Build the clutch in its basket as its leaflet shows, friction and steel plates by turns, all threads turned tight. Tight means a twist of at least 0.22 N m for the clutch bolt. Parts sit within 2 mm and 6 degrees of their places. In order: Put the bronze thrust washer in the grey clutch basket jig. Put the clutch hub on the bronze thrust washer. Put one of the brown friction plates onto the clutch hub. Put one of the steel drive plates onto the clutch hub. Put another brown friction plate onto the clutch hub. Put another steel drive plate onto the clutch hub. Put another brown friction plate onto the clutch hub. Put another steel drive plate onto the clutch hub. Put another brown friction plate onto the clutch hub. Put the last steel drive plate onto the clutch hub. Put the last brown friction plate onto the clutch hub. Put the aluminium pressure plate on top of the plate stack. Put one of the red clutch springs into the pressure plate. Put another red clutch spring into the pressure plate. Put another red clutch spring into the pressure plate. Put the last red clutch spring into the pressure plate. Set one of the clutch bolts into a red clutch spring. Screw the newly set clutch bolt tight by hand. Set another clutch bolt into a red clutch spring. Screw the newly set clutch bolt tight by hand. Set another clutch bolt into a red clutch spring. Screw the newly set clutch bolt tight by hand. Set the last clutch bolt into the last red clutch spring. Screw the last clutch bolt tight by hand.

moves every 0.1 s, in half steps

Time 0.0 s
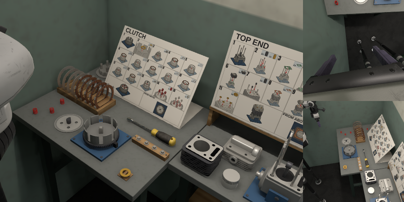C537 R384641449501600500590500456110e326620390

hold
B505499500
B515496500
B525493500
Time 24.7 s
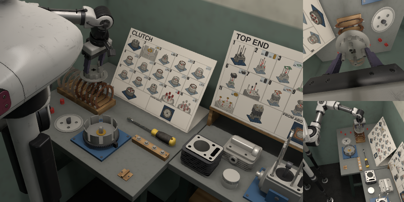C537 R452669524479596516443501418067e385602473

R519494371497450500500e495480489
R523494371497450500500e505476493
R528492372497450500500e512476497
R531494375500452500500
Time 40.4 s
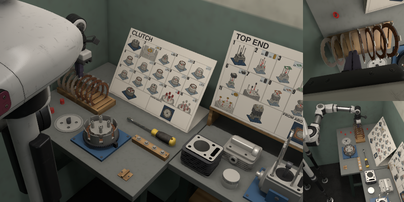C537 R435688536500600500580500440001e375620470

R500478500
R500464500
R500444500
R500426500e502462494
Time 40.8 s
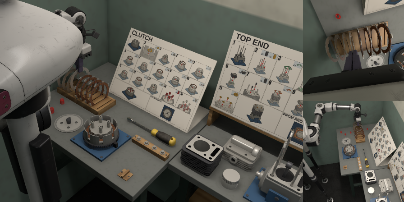C537 R435679536500600500580500440001e374617470

R501408498e506452495
R501396498e507450493
R504400491496500495500e504458491
R507416480491500489500e498470489
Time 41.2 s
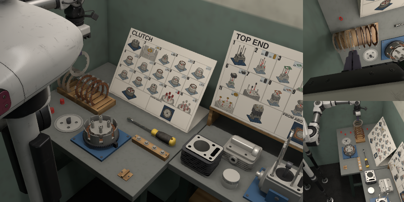C537 R436662536501600499580499440001e375608468

R512450459484500478500e483498486
R519482440474500467500e468530482
R525516420467500457500e455564477
R529536408462500450500e450588474
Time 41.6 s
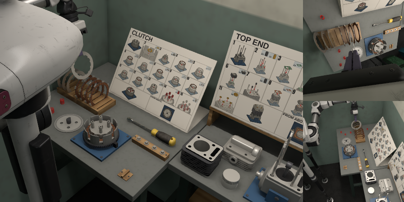C537 R439656525522596484577473442001e370612465

R532548400458502448500e451608469
R535550400458502448500e456616461
R537552401458500448500e463622456
R535554400458500448500e470628449
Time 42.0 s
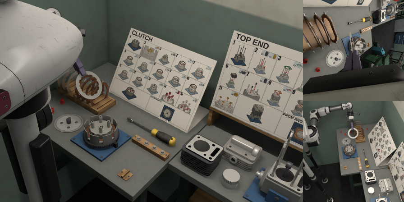C537 R447667502556571457556429457001e361634457

R538552399458500448500e480634442
R537554401460500449500e491638434
R536554408463500452500e502630432
R534552418469500458500
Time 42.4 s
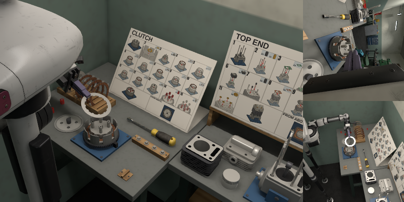C537 R454678483575534443527406479001e358661445

R527548435476500468500
R519542457484500478500
R509532477491502489500
R504520491495502497500
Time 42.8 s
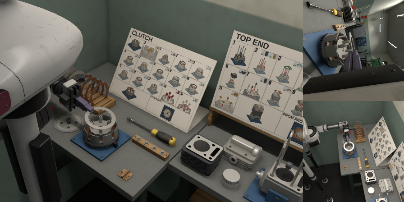C537 R458686475578518440514402489001e361676435

R501510498
R500504500
hold
hold
R500506500
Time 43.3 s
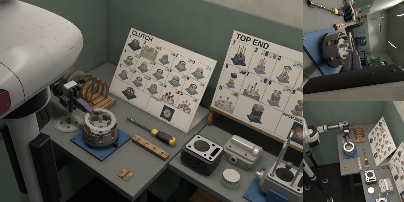C537 R458687475578518440514402490001e361676435

R503514500500498500500
R503522500
R503526500
R500522500e503504500
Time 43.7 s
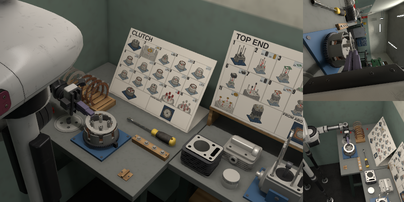C537 R458691475579518441514402490001e362678435

R500514500500500500510
R500506500500500500507
hold
hold
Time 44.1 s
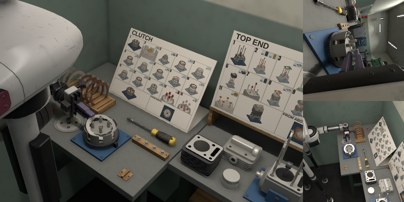C537 R459692475579517441514402490008e362678435

R498500503
R487496511
R474490519
R473482520
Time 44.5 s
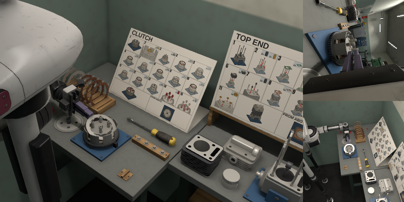C537 R456692477579518441514402490006e362677435

R477474518
R489480509
R495492504
hold
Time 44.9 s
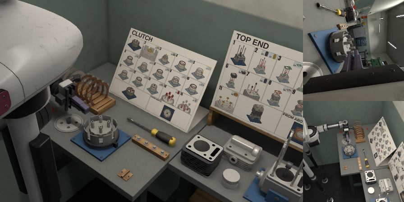C537 R453688479579518441514402490006e361675436

hold
R500498507507498505512e494484505
R501496516515496510500e487472511
R502492528526494521500
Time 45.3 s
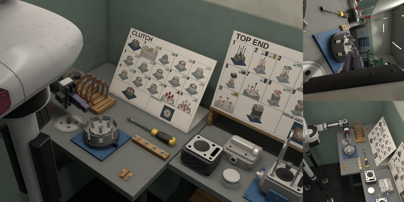C537 R453688480579523443518403485006e360673437

R501488540537490531500
R501484550546488538500
R502484556551488542500e477412528
R502486558555488544500e480404528
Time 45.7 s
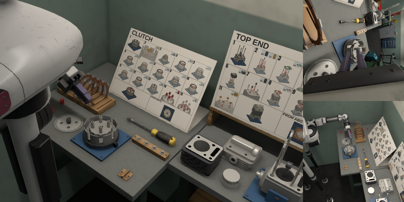C537 R453685491570561464546422457018e356659442

R501484560555486544500e487402528
R500484559553486543500e493408524
R500484559553486543500e502406528
R500486559553486543500e503404530
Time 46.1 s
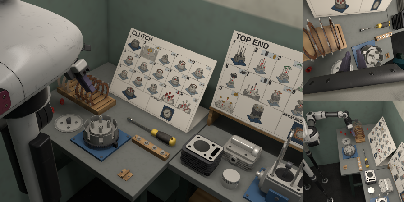C537 R453682502552585493567455441018e354639448

R501486557551488542500
R501492547546490535500
R502498538536492528500
R500508524524494517500
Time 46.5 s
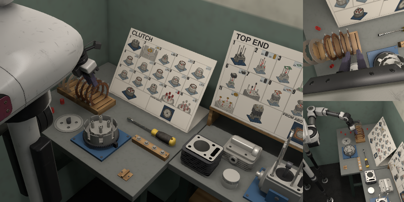C537 R453680513526593527579496439018e358624454

R500510514513496509500
hold
hold
hold
R500506503e500496503
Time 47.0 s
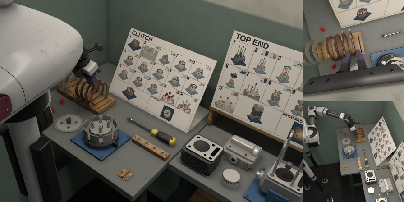C537 R453681514523592531580500439018e359623455

R502510504
R505518506
R507524507
R507518510
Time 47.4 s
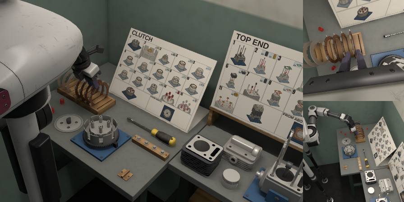C537 R454684515523592530580500439018e360624457

R505512506
R503506502500498500500
R500504500
hold
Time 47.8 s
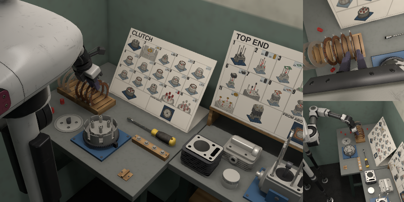C537 R455686516523592531580500440018e361625458

R500500500500500500482
hold
hold
hold
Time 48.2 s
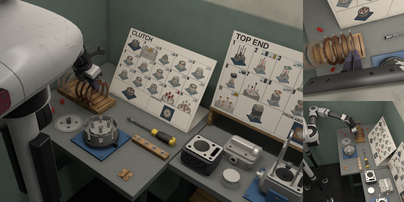C537 R455686516523592531580500440004e361625458

hold
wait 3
R500494500
R500488500
R500476500
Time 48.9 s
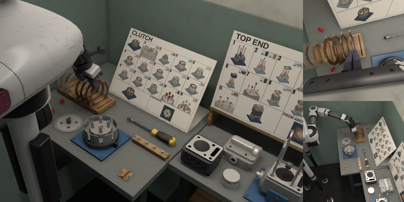C537 R455686516523592531580500440002e361624458

R498466499498500499500
R498456496493502495500e496480492
R497454493485504490500
R495462487475506480500
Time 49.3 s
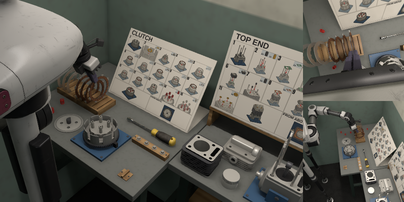C537 R454677515526593526579494439002e360621456

R495474477465510470500
R493486468455512463500
R496494460450514459500
R499500453449514458500e493582483
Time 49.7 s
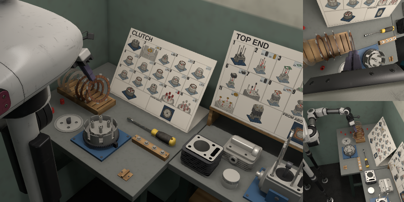C537 R453673509549587497569459440002e357634453

R500504446449512458500e499578484
R501506437447512457500e501584478
R504508429447514457500e504592474
R508508420449514458500e508594469
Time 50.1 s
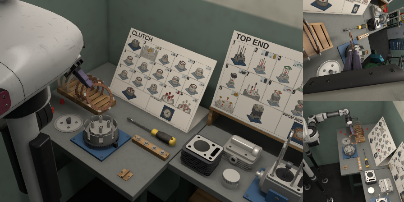C537 R454675497571561464546422457002e357651448

R510510414450514459500e509594460
R509520415455512463500e513590455
R508530427461510469500e515580454
R507540449474508479500e516564464
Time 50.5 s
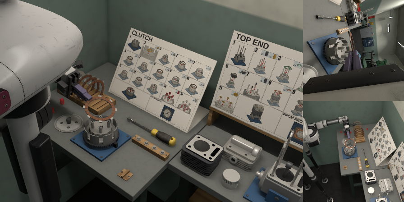C537 R456679480578526444520404483002e359669439

R505544469484506488500e514544478
R502536487493502495500e508524489
R501524496
R500512500500500500500
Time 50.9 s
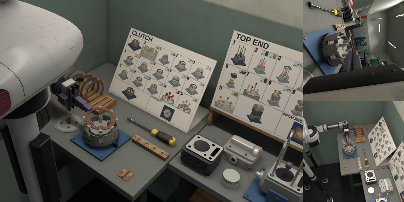C537 R457686476579517441514402489002e361675435

hold
hold
hold
R500506500
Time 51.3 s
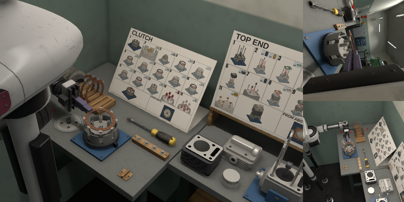C537 R457686476578517440514401490002e361676436

R502514501
R502522501500498500500
R502526501
R502524501
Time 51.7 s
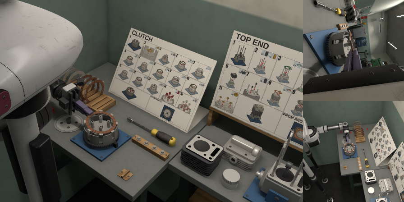C537 R457691476579517441514401490002e362678435

R500516500500500500510
R500508500500500500506
hold
hold
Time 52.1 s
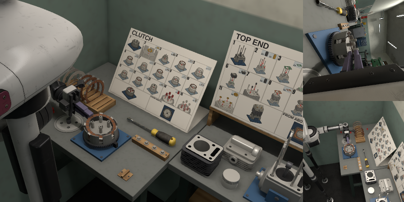C537 R457692476579517441514401490007e363679435

R499500502
R487496511
R476490520
R472480522e491480509
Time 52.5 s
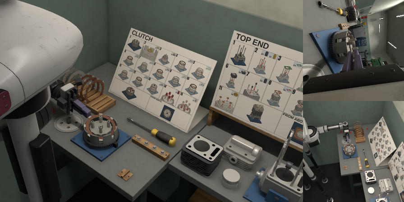C537 R454691478579517441514401490007e362678435

R478474516
R487480508
hold
hold
hold
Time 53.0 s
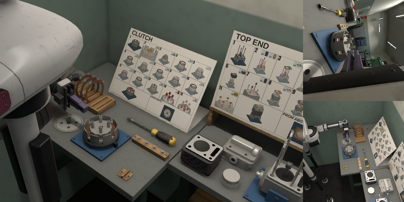C537 R451688480579517441514401490007e361675436

R498498506505500506511
R496496516510500514500
R491492530519500526500
R487492542527500534500
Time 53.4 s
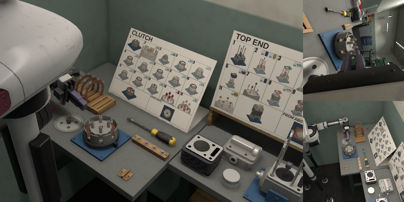C537 R450687484576532443526405481018e360670439

R481488558535500544500e485406551
R477486570538500550500e491392557
R472482581539500552500e500386559
R469480588540500551500e511390557
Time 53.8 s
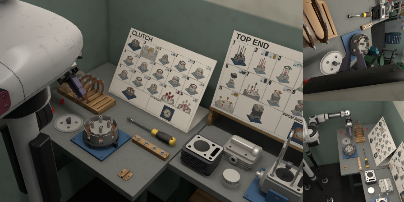C537 R445684499558569456555428459018e358650450

R467478597540500551500
R464478605540500551500
R462476611540500551500
R460476614538500550500e545410547
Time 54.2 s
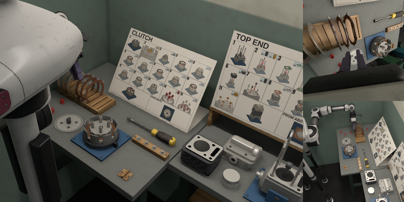C537 R438680518532592475573460444018e364630461

R461484610536500546500e545422540
R465494600531498539500e544442534
R472510576523498529500
R482522553516500522500
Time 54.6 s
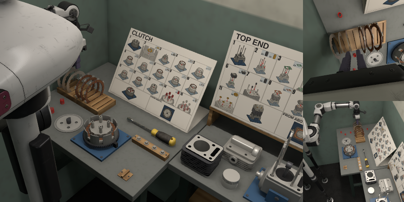C537 R431678539504600497580495440018e373618469

R489530526
R496524509
R497516500
hold
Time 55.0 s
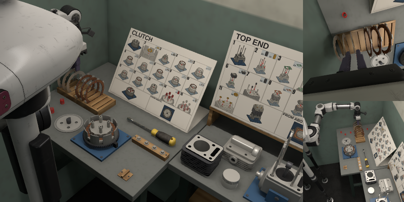C537 R430682541500600499579499439018e374619470

R500502500
hold
R501502498502500501500
R501506498
R500512500
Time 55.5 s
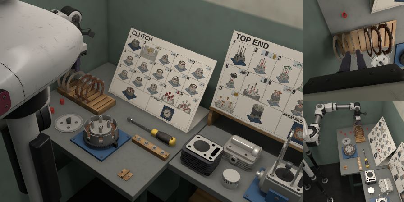C537 R430683541500600500579500439018e374619470

R498520499
R498528499
R498524499
R498518499
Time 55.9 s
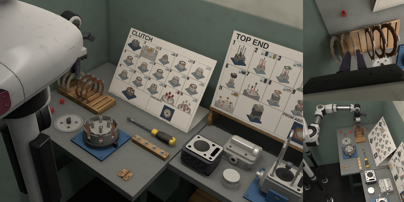C537 R430688541500600500579500439018e374622470

hold
R501504498
hold
R500500500500498500482
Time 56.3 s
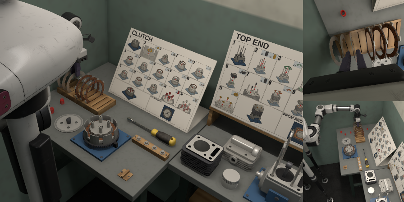C537 R430689541500600500580500439018e374623470

hold
R500500500500500500500
hold
hold
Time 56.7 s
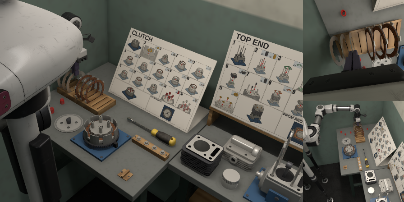C537 R430688541500600500580500440001e374623470

R500500500
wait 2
R500496500
R500488500
R500476500e500482497
R500464500e501476498
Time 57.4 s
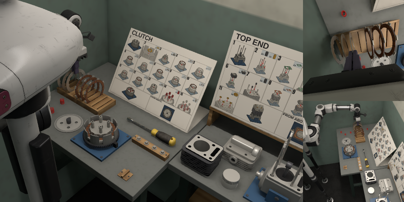C537 R430686541500600500580500440001e374621470

R500444500e502466497
R500424500
R500404500
R500392497e506450492
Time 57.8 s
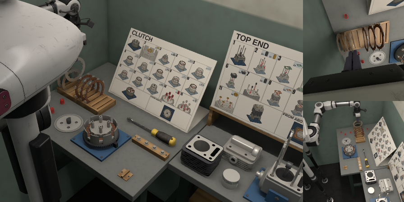C537 R430669541500600500580500440001e374614469

R504400488496500495500e504454491
R510420475489500487500e498470489
R519456452480500476500
R527488431473500466500
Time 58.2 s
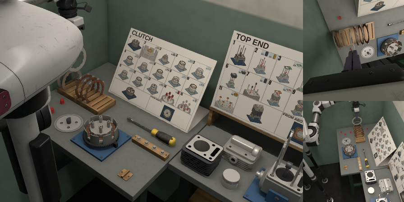C537 R433655534512599492579486440001e374608467

R534522411465500456500
R538538399460500449500e451592472
R541548394457500447500e453602466
R543550393460502446500e458610460
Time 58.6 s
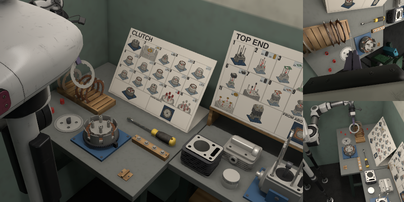C537 R440662514544584467567445450001e364624462

R544552394460500446500e463624452
R544552394458500448500e472630446
R546552398460500449500e485632442
R545552399463502452500e495630438
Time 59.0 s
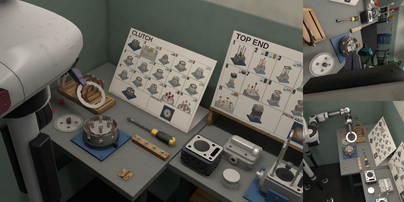C537 R450673493568552449541414469001e358649451

R543552405465500456500e505626435
R540552413468500459500e514614436
R532548434474500467500
R523542455482500477500
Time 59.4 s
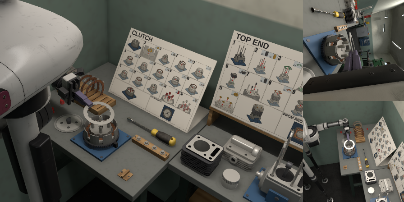C537 R457683477578521441517402487001e360672438

R511532474
R504520488497502498500
R500510497
hold
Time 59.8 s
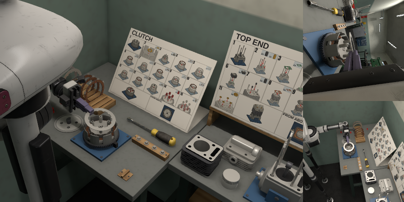C537 R458687475578518440514402490001e362677435

hold
hold
R502506501
R504514501
R504522501
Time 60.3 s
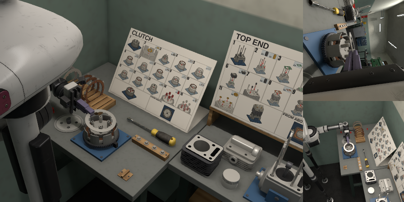C537 R458688475578518440514402489001e362678435

R503526500
R500522500
R500516500500498500510
R500508500500498500507
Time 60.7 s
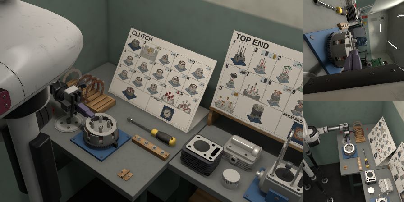C537 R459693475579518441514402490001e363680434

hold
hold
hold
hold
R499498502
